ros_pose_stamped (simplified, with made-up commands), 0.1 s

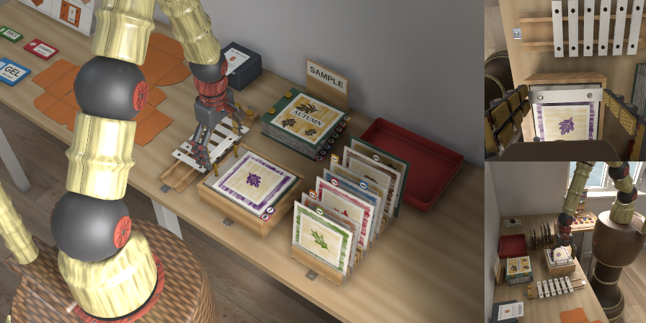R 512 155 911, 0 1 -100, 100 -1 0, 119. Base. Camera -253 -620 2075, 49 45 -75, 61 -79 -8
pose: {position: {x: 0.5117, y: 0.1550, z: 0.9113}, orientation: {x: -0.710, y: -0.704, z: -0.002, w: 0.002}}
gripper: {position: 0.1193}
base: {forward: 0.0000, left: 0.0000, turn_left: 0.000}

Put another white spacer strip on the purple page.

pose: {position: {x: 0.5119, y: 0.1515, z: 0.9105}, orientation: {x: -0.712, y: -0.702, z: -0.002, w: 0.002}}
gripper: {position: 0.1095}
